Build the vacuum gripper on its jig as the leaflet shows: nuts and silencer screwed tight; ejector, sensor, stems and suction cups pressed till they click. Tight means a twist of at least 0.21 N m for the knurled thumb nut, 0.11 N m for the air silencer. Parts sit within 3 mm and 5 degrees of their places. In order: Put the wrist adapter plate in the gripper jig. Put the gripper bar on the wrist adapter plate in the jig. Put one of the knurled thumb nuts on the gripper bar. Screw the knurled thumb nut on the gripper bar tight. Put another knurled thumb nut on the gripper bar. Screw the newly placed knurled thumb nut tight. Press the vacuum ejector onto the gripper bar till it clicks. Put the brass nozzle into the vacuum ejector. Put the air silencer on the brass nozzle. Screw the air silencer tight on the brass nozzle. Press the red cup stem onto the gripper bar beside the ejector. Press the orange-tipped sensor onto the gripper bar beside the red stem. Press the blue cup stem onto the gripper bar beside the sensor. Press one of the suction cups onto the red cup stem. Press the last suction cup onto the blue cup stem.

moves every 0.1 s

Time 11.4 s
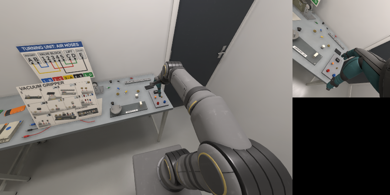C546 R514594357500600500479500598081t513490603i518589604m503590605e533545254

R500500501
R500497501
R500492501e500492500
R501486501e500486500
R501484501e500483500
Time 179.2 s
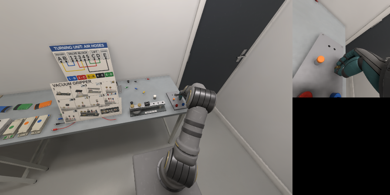C546 R573656397500600500521500598007t513528604i518549605m504547605e548566310

Ri500495500m500501500
Rt501504499i500498499m500499499
Rt501511497i499497498m500497499
Rt501509498i499499499
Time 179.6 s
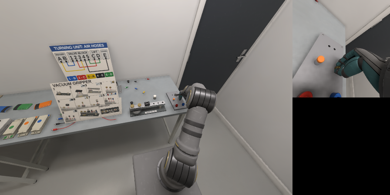C546 R573656397499600500521500598006t513528604i518547605m504546605e548566310

Rt501506498
R500492500t500506498i500496498
R500480500i500495498
R500464500
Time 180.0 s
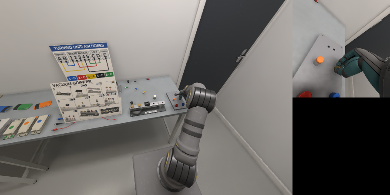C546 R573654397499600500522500598005t513529604i518548605m503546605e548565309

R500450500
R497440500500498500500
R493435499500497500500
R480442497500493500500
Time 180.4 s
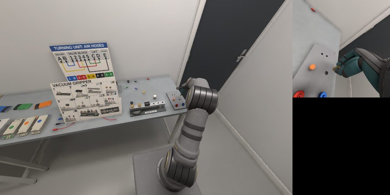C546 R572637397500600501520499598005t513529604i518547605m503546605e544559304

R461459493499488500500
R444478490499482500500t501508498m500496498
R434491488499479500500t500507498m500497498
R429497487500477500500
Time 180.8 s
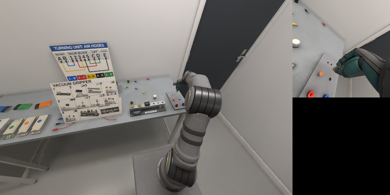C546 R557626394500600500504500600005t513529604i518548605m503546605e540553297

R428499487500477500500t500508498m500497499
R429499485500477500500t501509497i500494498m500496498
R431500481499477500500
R433500475499477500500t501510497
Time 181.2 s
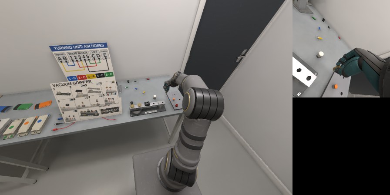C546 R534626390500600500478500598004t513530604i518547605m503546605e536550292

R434500470499477500500t500507498
R437499467500478501500t500506498i499495498m501497499
R440499467500478501500t500508498
R446501469499480501500t500509497i499494498m501496499
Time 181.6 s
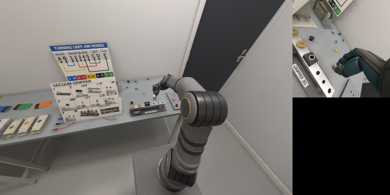C546 R513626380500600500455500589004t512530604i518547605m503546605e533548286

R452504473499482500500t501510497
R463509479499487500500m500496498
R477516487500491500500t500506498i499496498m500497498
R488517494
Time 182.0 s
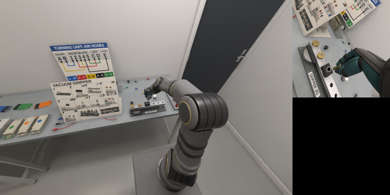C546 R500628372500600500440500580004t513530604i518547605m503546605e531547284

hold
R499506500i500496499
hold
R501500500
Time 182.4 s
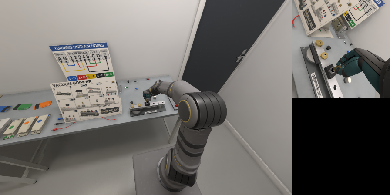C546 R499632371500600500439500579005t513529604i518548605m503546605e531547285

hold
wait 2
R501502500501500500500
R502503500502500501500
R502504500
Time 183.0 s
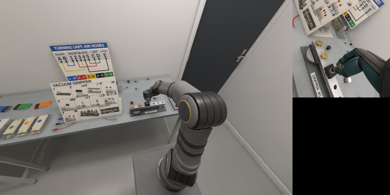C546 R499632371500600501439499579004t513529604i518548605m503546605e532547285

R501504500
R501503501501500500500
R500503501
hold
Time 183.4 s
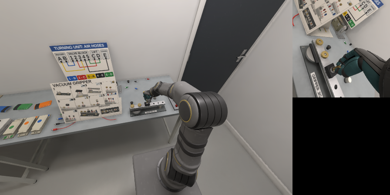C546 R499633371500600502439498579004t513529604i518548605m503546605e532547285

R500502500
R500502500
R500503500
hold
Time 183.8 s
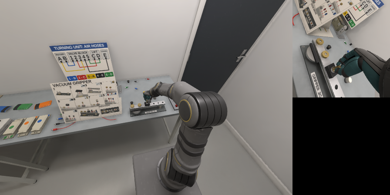C546 R499634371500600502439498579004t513529604i518548605m503546605e532548286

hold
hold
hold
R501502500
R501504500
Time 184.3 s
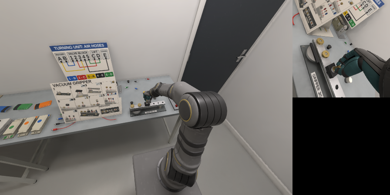C546 R499635371500600502439498579004t513529604i518548605m503546605e532548286

R501506500
R500507501
R500507501
R500507501
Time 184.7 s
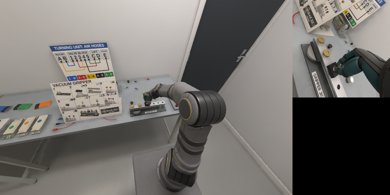C546 R499637371500600502439498579004t513529604i518548605m503546605e532548287

hold
R501503500
hold
Rt500508498i499494498m500497499
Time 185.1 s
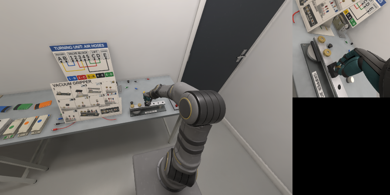C546 R499638371500600503439498579004t513529604i518548605m503546604e533548288

Rt500509497m500496499
Rt500510497
Ri500494498
hold
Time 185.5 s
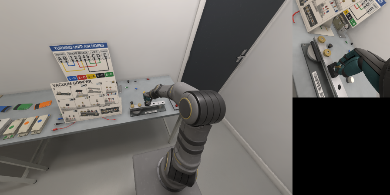C546 R499638371500600503439498579004t512530604i518547605m503545605e533548288

Rt500505499i500497499m500498499
R501501500t500499500i499500500m500499500
R501500500i499501500m500501500
Rt500499500i500502500m500502500
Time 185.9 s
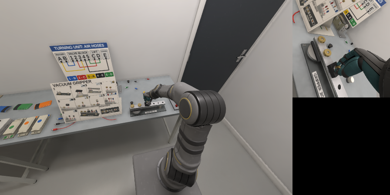C546 R499638371500600503439498579007t512528604i517549605m503546604e533548288

Rt500498500i500503500m500503500
Rt500497500i500503500m500504501
R500500501t500494500i500506500m500510501
Rt500496500m500511501
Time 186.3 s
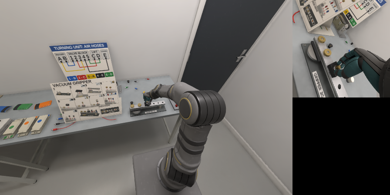C546 R499638371500600502439498579017t512524604i517554605m503553605e533548288

Rm500509501
Rm500502500
R501498500
R501488500m500498500
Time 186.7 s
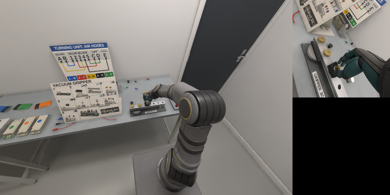C546 R499638371500600502439498579021t512522604i517556605m503557605e533548288

R502476502500501500500t501497500i500503500m500501500
R506466510500503500500t501492500i500509500m500508500
R511465520499506500500t500491500i500509500m500509500
R520474536499511500500
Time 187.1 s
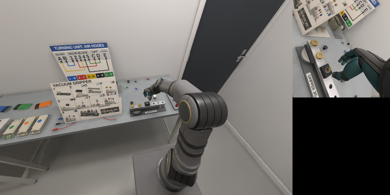C546 R501628375500600502442498581037t513515605i517564605m503564605e532547285

R527485548499515500500t500497500
R531495556499517500500
R532500559499517500500
R532508557499517500500
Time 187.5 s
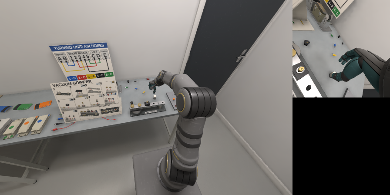C546 R511625392500600500457500590040t513513605i517565605m503566605e533551295

R529518551499516500500
R521533536500512500500
R512544521
R505549508
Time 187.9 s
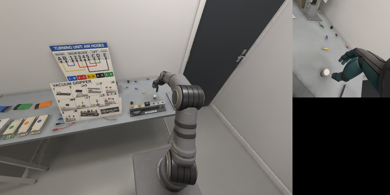C546 R517636403500600499469501595040t513513605i517565605m503566605e533559306

R501546502
R500539500
R500531500
R501519500
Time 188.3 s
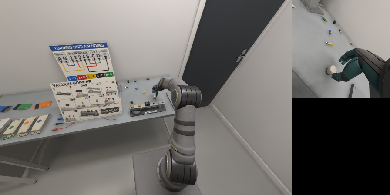C546 R517648404500600500469500595040t513513605i517565605m503566605e534563311

hold
R500503500
hold
hold
hold
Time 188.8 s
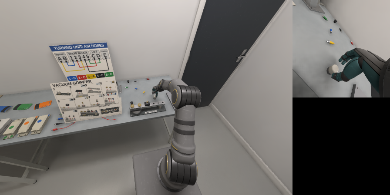C546 R517650404500600500469500595040t513513605i517565605m503566605e535564312

hold
R500506501
R499512502
R499519503
R500522502
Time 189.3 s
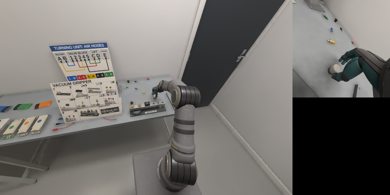C546 R517653404500600500469500595040t513513605i517565605m503566605e535566313

R500521501
R501517500t500504500i500497500m500497500
R500512500t500506500i500495500m500495500
Ri500495500m500495500
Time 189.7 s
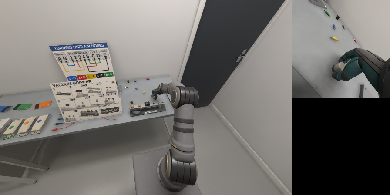C546 R517659404500600500469500595034t513516605i517563605m503563605e535569316

Rt500505500i500495500m500495500
R501501500t500504500i500495500m500495500
Rt500504500i500495500m500495500
Rt500504500i500495500m500495500
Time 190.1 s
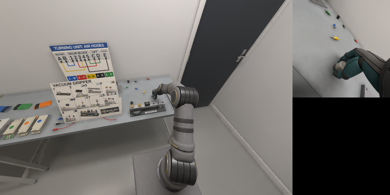C546 R517660404500600500469500595023t513521605i517557605m503557605e536569316

Rt500499500i500499500m500495500
R500500500t500504499i500497499m500499499
Rt501510497i500495498m501499498
Rt501514496i500493498m501498498
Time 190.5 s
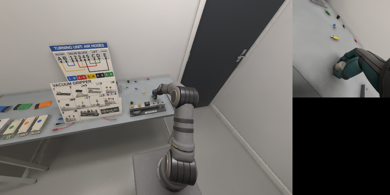C546 R517660404500600500469500595021t513521604i518555605m503556605e536569316

Rt501512497
Rm500496499
R500492500i499492498m500495499
R500479500t501512497
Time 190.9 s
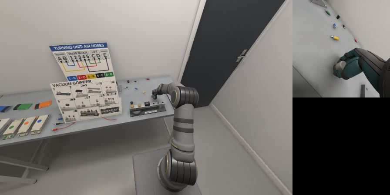C546 R517660404500600500469500595020t513523604i518555605m504556605e536569316

R500463500
R501449500500499499500
R500439499500498499500i500492498
R500433498500496500500t501513497
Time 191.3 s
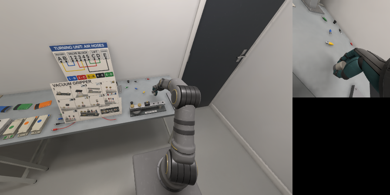C546 R517646404500600500468500595020t513523604i517555605m504556605e534563311

R500439494500491500500
R500453488499485500500
R499471482499479500500
R498485479499476500500
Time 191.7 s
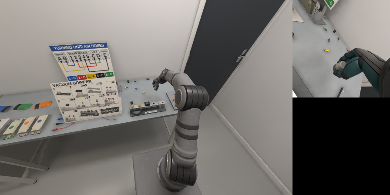C546 R517629401501600500456500590020t513523604i518555605m504556605e536558305

R498493478500475501500
R497497478500475501500
R498499478500475501500
R498499478500475500500
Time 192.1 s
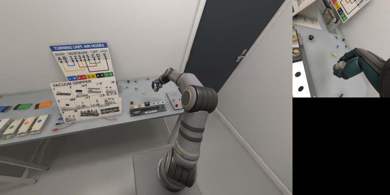C546 R516627394500600500433500574020t513523604i518555605m504556605e541557302

R498500478500475500500e507499497
R498499478499475500500
R498500478499474500500
R498500478499474500500
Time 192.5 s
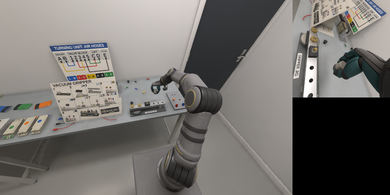C546 R515627387500600500415500552020t513523604i518555605m504556605e543557301

R498500478499475500500
R498500477499475500500
R497500477499475500500
R498500478500475501500
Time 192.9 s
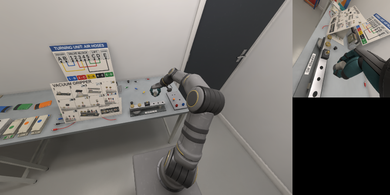C546 R514627379501600500403501526020t513523604i518555605m504556605e545557301

R497500478500475501500
R497500478500475500500
R495499479499475500500
R492499480499474500500
